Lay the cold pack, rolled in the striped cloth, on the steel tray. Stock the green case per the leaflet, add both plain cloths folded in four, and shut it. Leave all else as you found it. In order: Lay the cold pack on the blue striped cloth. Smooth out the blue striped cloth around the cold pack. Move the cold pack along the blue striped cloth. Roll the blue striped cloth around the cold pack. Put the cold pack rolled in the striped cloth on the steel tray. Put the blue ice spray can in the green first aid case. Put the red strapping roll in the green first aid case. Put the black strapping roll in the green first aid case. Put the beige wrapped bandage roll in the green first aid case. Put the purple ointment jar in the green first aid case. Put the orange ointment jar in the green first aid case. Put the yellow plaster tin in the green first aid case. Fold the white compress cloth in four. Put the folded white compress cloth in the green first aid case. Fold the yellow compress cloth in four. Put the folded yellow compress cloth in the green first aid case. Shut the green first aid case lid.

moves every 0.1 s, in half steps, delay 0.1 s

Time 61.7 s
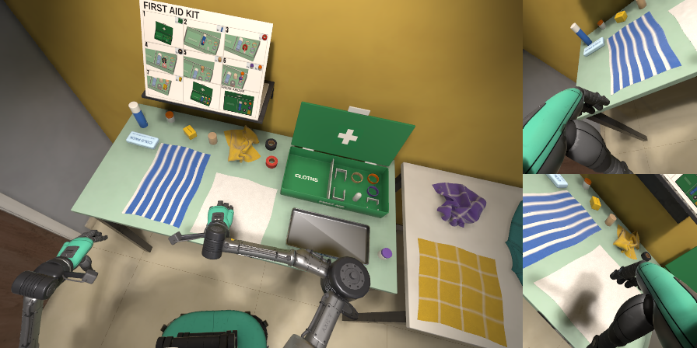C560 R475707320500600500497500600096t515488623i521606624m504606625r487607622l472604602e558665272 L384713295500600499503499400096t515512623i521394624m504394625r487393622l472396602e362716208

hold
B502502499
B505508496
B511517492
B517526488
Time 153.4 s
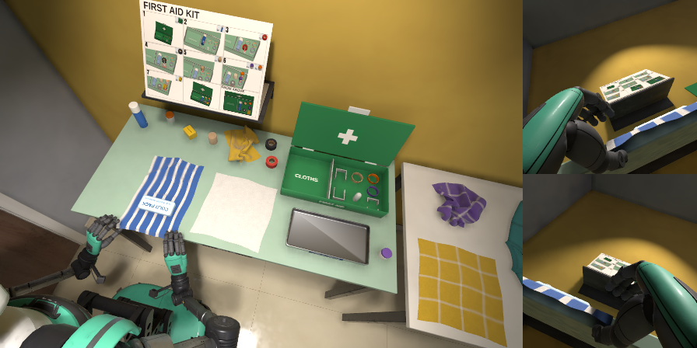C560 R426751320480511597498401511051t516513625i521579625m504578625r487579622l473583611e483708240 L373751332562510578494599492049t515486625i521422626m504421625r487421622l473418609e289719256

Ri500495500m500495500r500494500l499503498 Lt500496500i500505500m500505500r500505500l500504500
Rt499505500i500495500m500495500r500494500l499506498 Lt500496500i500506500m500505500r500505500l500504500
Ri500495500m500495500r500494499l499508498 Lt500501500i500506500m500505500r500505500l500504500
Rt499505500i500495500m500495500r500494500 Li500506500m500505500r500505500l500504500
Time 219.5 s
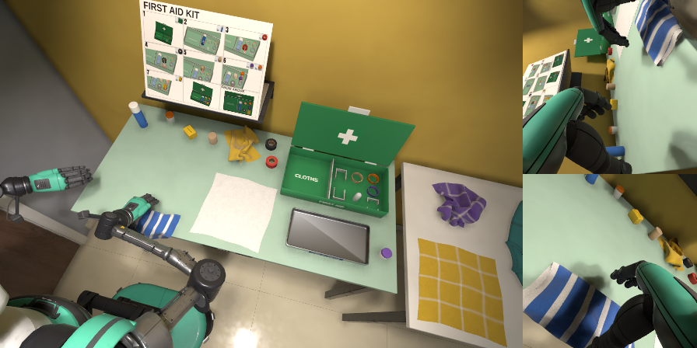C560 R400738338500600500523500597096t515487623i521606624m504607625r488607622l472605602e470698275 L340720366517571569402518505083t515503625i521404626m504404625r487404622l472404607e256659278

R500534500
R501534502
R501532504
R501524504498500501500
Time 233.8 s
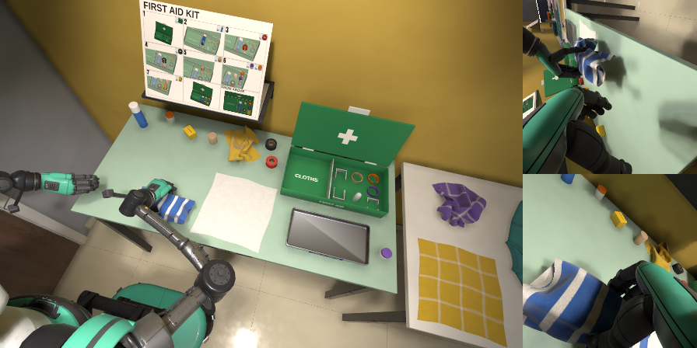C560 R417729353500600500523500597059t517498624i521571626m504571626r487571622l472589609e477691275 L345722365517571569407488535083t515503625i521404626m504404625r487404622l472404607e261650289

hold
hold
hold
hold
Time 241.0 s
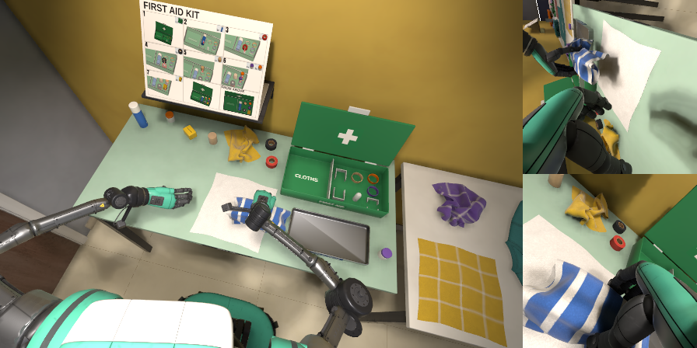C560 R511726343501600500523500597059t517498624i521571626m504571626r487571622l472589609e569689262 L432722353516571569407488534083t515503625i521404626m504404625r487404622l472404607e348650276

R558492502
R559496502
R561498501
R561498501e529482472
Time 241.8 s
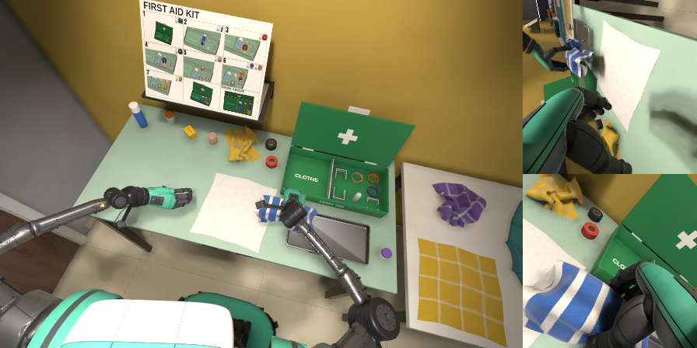C560 R538724344500600500524500597059t517498624i521571626m504571626r487571622l472589609e582683249 L432722353516571569407488534083t515503625i521404626m504404625r487404622l472404607e348650276

R564498502
R564498502
R562498503
R562498503
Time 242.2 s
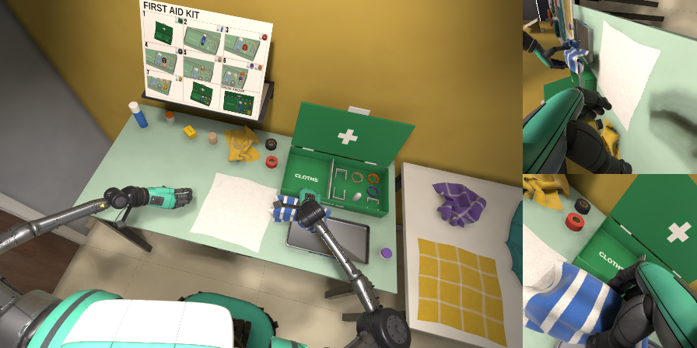C560 R552724344500600500524500597059t517498624i521571626m504571626r487571622l472589609e585681244 L432722353516571569407488534083t515503625i521404626m504404625r487404622l472404607e348650276

R562498503500500500500
R560498503
R558502504
R558506504e507488489
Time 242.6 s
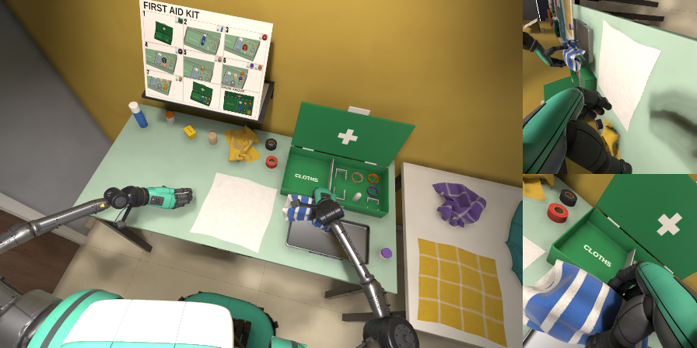C560 R565724345500600500524500597059t517498624i521571626m504571626r487571622l472589609e587679240 L432722353516571569407488534083t515503625i521404626m504404625r487404622l472404607e348650276

R558514504e506490492
R554520505
R539520504
R527510504
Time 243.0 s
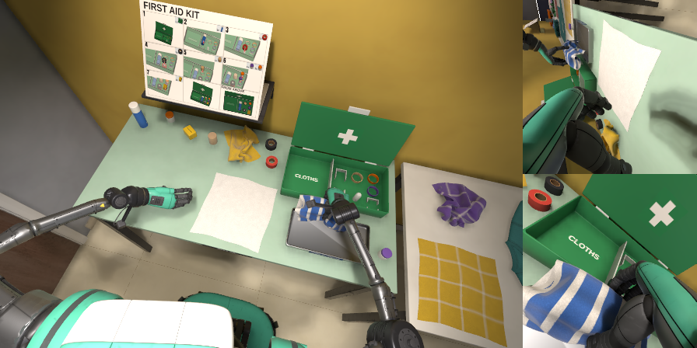C560 R576727346500600500524500597059t517498624i521571626m504571626r487571622l472589609e588678239 L432722353516571569407488534083t515503625i521404626m504404625r487404622l472404607e348650276

hold
R502498499
hold
hold
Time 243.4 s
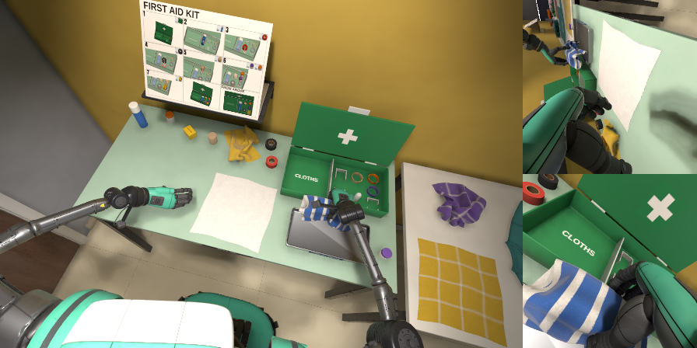C560 R579729347500600500524500597059t517498624i521571626m504571626r487571622l472589609e588678239 L432722353516571569407488534083t515503625i521404626m504404625r487404622l472404607e348650276

hold
hold
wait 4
R500500500
R500504500
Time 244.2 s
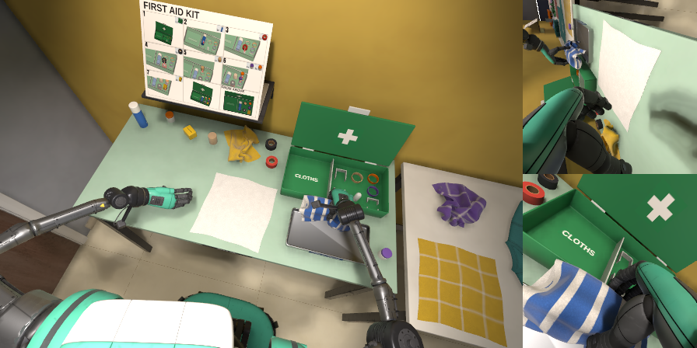C560 R579729347500600500524500597059t517498624i521571626m504571626r487571622l472589609e588678239 L432722353516571569407488534083t515503625i521404626m504404625r487404622l472404607e348650276

R501512497
R503516495
R502518493
R500516494
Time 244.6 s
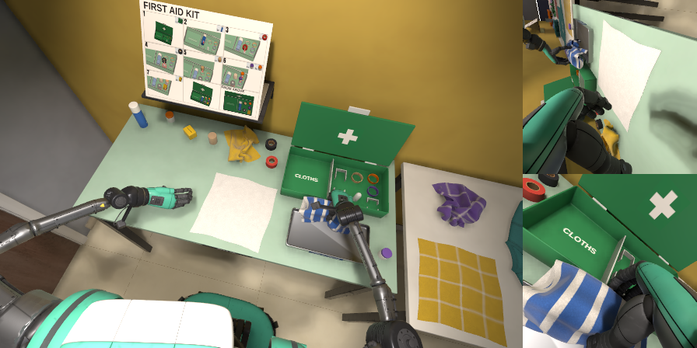C560 R579732346500600500524500597059t517498624i521571626m504571626r487571622l472589609e587679238 L432722353516571569407488534083t515503625i521404626m504404625r487404622l472404607e348650276

R499514492
R501512491
R501510489
R498510488
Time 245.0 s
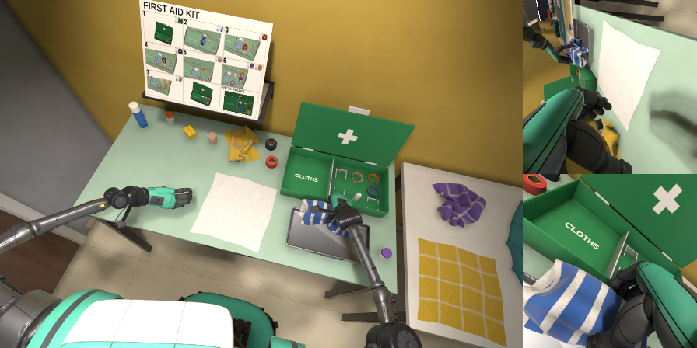C560 R580736344500600500524500597059t517498624i521572626m504571626r487571622l472589609e588679237 L432722353516571569407488534083t515503625i521404626m504404625r487404622l472404607e348650276

R497508484
R496508482
R498506482
R496506480
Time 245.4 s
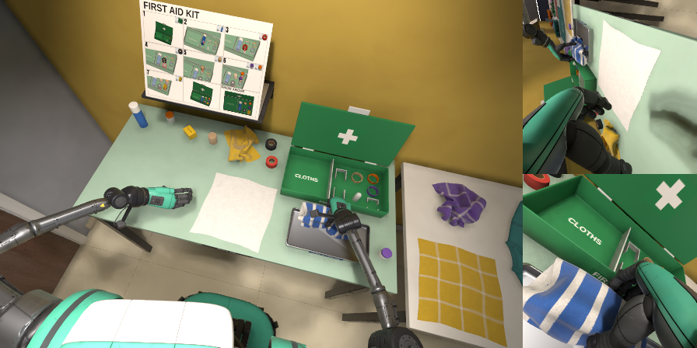C560 R579738341500600500524500597059t517498624i521572626m504571626r487571622l472589609e589679234 L432722353516571569407488534083t515503625i521404626m504404625r487404622l472404607e348650276

R496506480
R496506482
R496506482
R494506483
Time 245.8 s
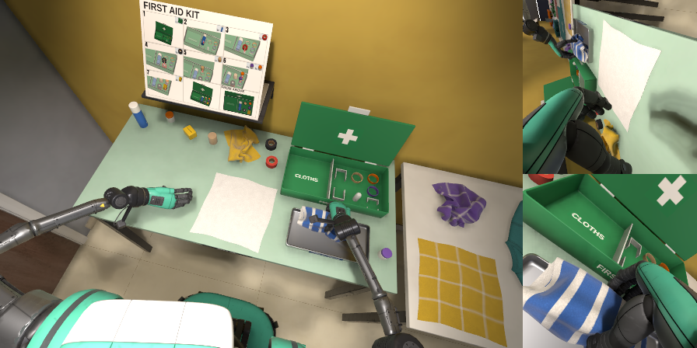C560 R578740337500600500524500597059t517498624i521572626m504571626r487571622l472589609e590678230 L432722353516571569407488534083t515503625i521404626m504404625r487404622l472404607e348650276

R494506483
R496506482
R494506483
R496506482
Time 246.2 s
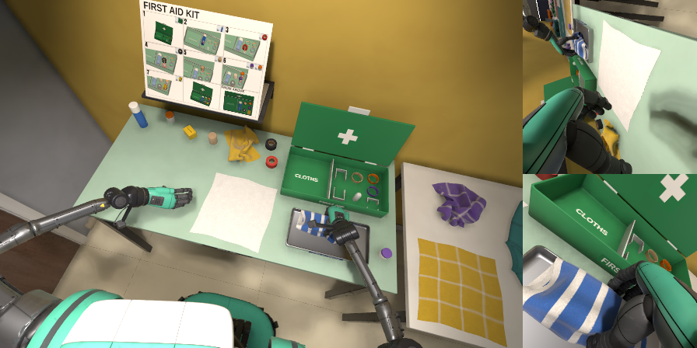C560 R577741334500600500524500597059t517498624i521572626m504571626r487571622l472589609e590678228 L432722353516571569407488534083t515503625i521404626m504404625r487404622l472404607e348650276

R496506482
R496508482
R496508482
R495506485
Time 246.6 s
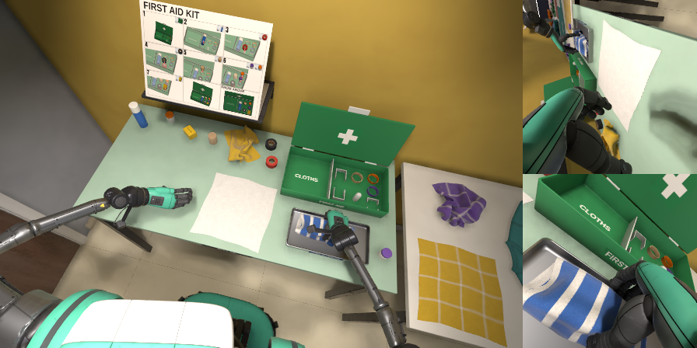C560 R577743330500600500524500597059t517498624i521572626m504571626r487571622l472589609e591677225 L432722353516571569407488534083t515503625i521404626m504404625r487404622l472404607e348650276

R496504489
R498502492
hold
hold
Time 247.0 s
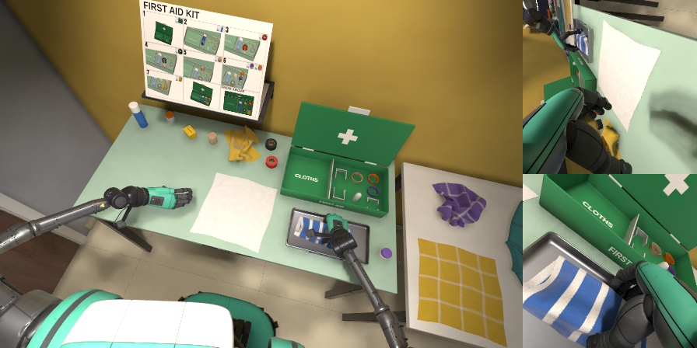C560 R576744328500600500524500597059t517498624i521572626m504571626r487571622l472589609e591676224 L432722353516571569407488534083t515503625i521404626m504404625r487404622l472404607e348650276

hold
hold
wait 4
R499500498
hold
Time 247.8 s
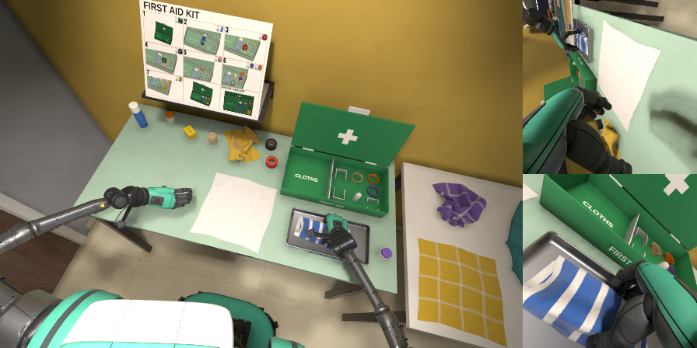C560 R576744328500600500524500597059t517498624i521572626m504571626r487571622l472589609e591676224 L432722353516571569407488534083t515503625i521404626m504404625r487404622l472404607e348650276

R500504500
R500506500501500502500
R499508498
R501508497
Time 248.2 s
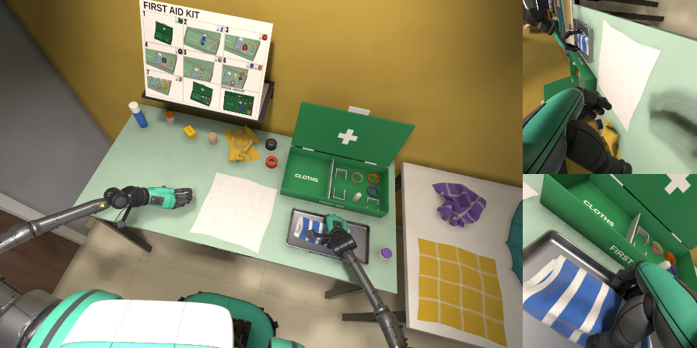C560 R576746328500600500524500597059t517498624i521572626m504571626r487571622l472589609e591676224 L432722353516571569407488534083t515503625i521404626m504404625r487404622l472404607e348650276

R499508498
R499510498
R500498500
hold
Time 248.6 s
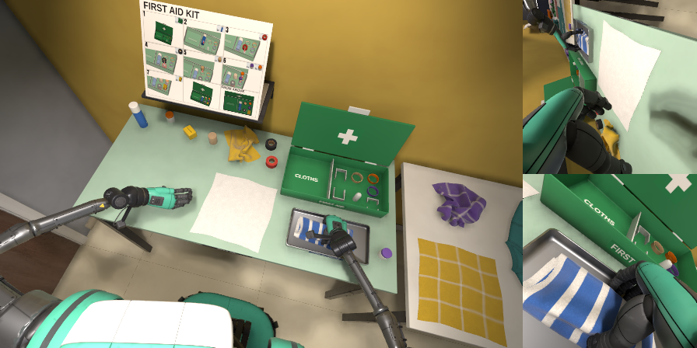C560 R576746328500600500524500597058t517498624i521572626m504571626r487571622l472589609e591677224 L432722353516571569407488534083t515503625i521404626m504404625r487404622l472404607e348650276

R502498499
hold
hold
hold
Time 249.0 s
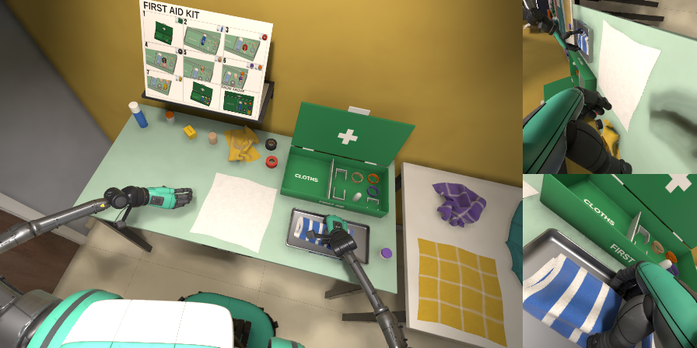C560 R576746328499600500524500597058t517498624i521572626m504571626r487571622l472589609e591676224 L432722353516571569407488534083t515503625i521404626m504404625r487404622l472404607e348650276

R500498500
hold
hold
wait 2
R500500500t500533499i499487497m500490497r501498500l500501500
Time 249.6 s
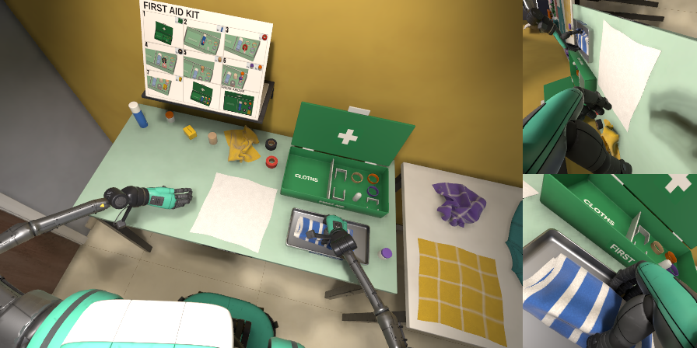C560 R576746328499600500524500597059t517498624i521572626m504571626r487571622l472589609e591676224 L432722353516571569407488534083t515503625i521404626m504404625r487404622l472404607e348650276

Rt499516502i500505502m500508501r500511502l500507497
Rt498497501i500524501m500522501r500523502l500513494
Rt499488499i500529499m500529500r500532499
Rt499482497i500525497m500524499r500524498
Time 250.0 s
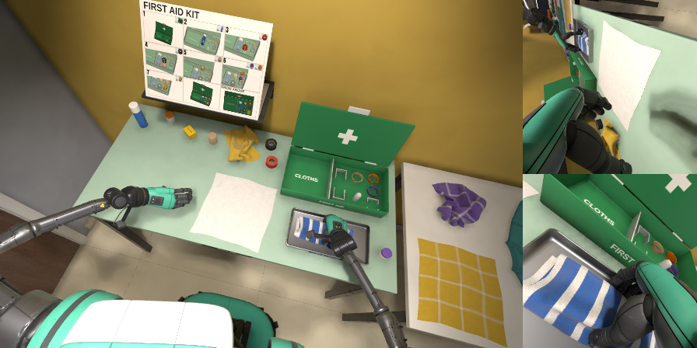C560 R576746328500600500524500597081t515496625i521593627m504591628r487593624l473597606e591677224 L432722353516571569407488534083t515503625i521404626m504404625r487404622l472404607e348650276

Rt500490497i500513496m500516497r500514497l499506497
Rt500497499i500505498m500507498l499506497
Rm500507498r500504499
R501496502t500501500i500501500m500507498
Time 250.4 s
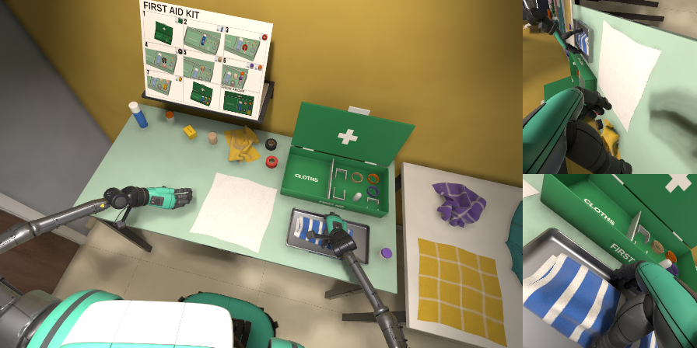C560 R576746327500600500524500597096t515487623i521605624m504602626r487605622l472603603e591677223 L432722353516571569407488534083t515503625i521404626m504404625r487404622l472404607e348650276

R501490502i500500501m500507498
R500480500m500507498r500503499
R499468498
R499460496m501504499r501500500
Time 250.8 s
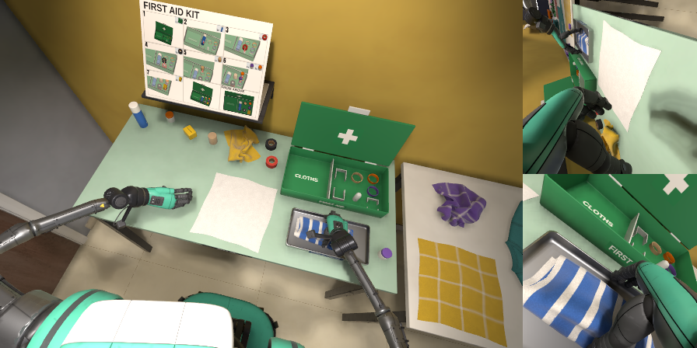C560 R576743327500600500524500597096t515488623i521604625m504609624r487608621l472605602e592675223 L432722353516571569407488534083t515503625i521404626m504404625r487404622l472404607e348650276

R499458496i500502499m500498501r500499500
R501464496499500498500m500497501
R501476496m500497501
R499486498
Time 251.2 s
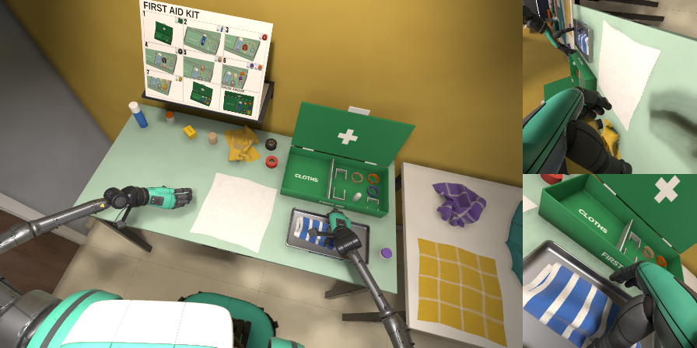C560 R576735326500600500524500597096t515488623i521602625m504607625r487607621l472605602e592672221 L432722353516571569407488534083t515503625i521404626m504404625r487404622l472404607e348650276

hold
hold
hold
R506492498500502500500
R513484496500508500500
